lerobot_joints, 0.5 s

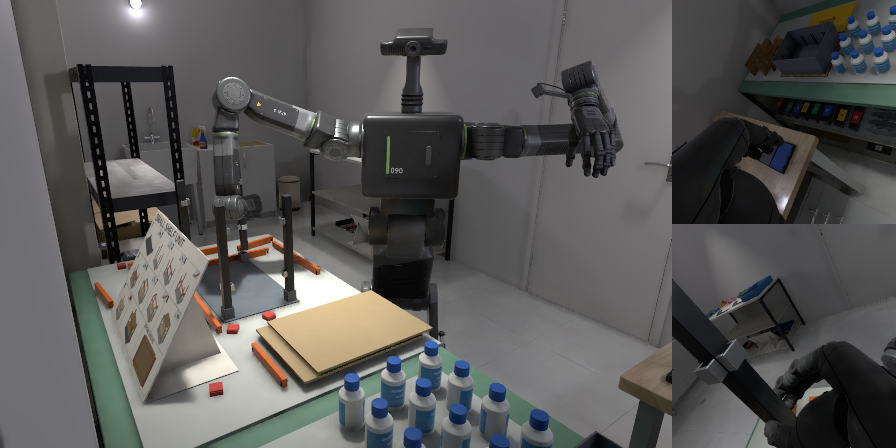R joints -35 123 -33 113 -61 90 78, -2 -534 213, -75 -55 -37, -60 79 5, 15, tips 15 30 124, 23 60 125, 7 60 125, -10 41 57, -21 39 54. L joints 92 95 -51 131 95 -92 37, 297 370 407, 0 0 -100, -100 0 0, 96, tips 15 12 123, 21 -106 124, 4 -106 125, -13 -107 122, -28 -104 102. Torso joints 387. Base. Camera 1389 -108 598, -95 -8 -30, -8 100 0
{"right_j1.pos": -35.3, "right_j2.pos": 122.6, "right_j3.pos": -32.7, "right_j4.pos": 112.5, "right_j5.pos": -60.6, "right_j6.pos": 90.4, "right_j7.pos": 78.0, "right_grip.pos": 15, "right_thumb_x.pos": 15.4, "right_thumb_y.pos": 30.5, "right_thumb_z.pos": 124.1, "right_index_x.pos": 23.1, "right_index_y.pos": 60.5, "right_index_z.pos": 125.1, "right_middle_x.pos": 6.9, "right_middle_y.pos": 60.1, "right_middle_z.pos": 125.3, "right_ring_x.pos": -9.7, "right_ring_y.pos": 41.0, "right_ring_z.pos": 57.4, "right_little_x.pos": -20.6, "right_little_y.pos": 38.6, "right_little_z.pos": 53.8, "left_j1.pos": 92.1, "left_j2.pos": 94.9, "left_j3.pos": -50.6, "left_j4.pos": 130.9, "left_j5.pos": 95.0, "left_j6.pos": -91.6, "left_j7.pos": 36.7, "left_grip.pos": 100, "left_thumb_x.pos": 15.1, "left_thumb_y.pos": 12.0, "left_thumb_z.pos": 123.1, "left_index_x.pos": 21.1, "left_index_y.pos": -105.7, "left_index_z.pos": 124.2, "left_middle_x.pos": 4.0, "left_middle_y.pos": -106.2, "left_middle_z.pos": 125.3, "left_ring_x.pos": -12.5, "left_ring_y.pos": -106.9, "left_ring_z.pos": 121.5, "left_little_x.pos": -28.1, "left_little_y.pos": -104.4, "left_little_z.pos": 102.2, "t1.pos": 387.2, "forward.pos": 0.0, "left.pos": 0.0, "turn_left.pos": 0.0}

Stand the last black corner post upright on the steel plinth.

{"right_j1.pos": -36.8, "right_j2.pos": 122.2, "right_j3.pos": -31.6, "right_j4.pos": 112.7, "right_j5.pos": -61.4, "right_j6.pos": 89.9, "right_j7.pos": 80.2, "right_grip.pos": 0, "right_thumb_x.pos": 17.2, "right_thumb_y.pos": 49.2, "right_thumb_z.pos": 118.0, "right_index_x.pos": 22.0, "right_index_y.pos": 52.4, "right_index_z.pos": 122.3, "right_middle_x.pos": 5.8, "right_middle_y.pos": 51.2, "right_middle_z.pos": 121.3, "right_ring_x.pos": -9.9, "right_ring_y.pos": 41.1, "right_ring_z.pos": 56.9, "right_little_x.pos": -19.9, "right_little_y.pos": 38.5, "right_little_z.pos": 54.1, "left_j1.pos": 92.1, "left_j2.pos": 94.9, "left_j3.pos": -50.6, "left_j4.pos": 130.9, "left_j5.pos": 95.0, "left_j6.pos": -91.6, "left_j7.pos": 36.7, "left_grip.pos": 100, "left_thumb_x.pos": 15.1, "left_thumb_y.pos": 12.0, "left_thumb_z.pos": 123.1, "left_index_x.pos": 21.1, "left_index_y.pos": -105.7, "left_index_z.pos": 124.2, "left_middle_x.pos": 4.0, "left_middle_y.pos": -106.2, "left_middle_z.pos": 125.3, "left_ring_x.pos": -12.5, "left_ring_y.pos": -106.9, "left_ring_z.pos": 121.5, "left_little_x.pos": -28.1, "left_little_y.pos": -104.4, "left_little_z.pos": 102.2, "t1.pos": 387.2, "forward.pos": -0.1, "left.pos": 0.1, "turn_left.pos": 0.0}
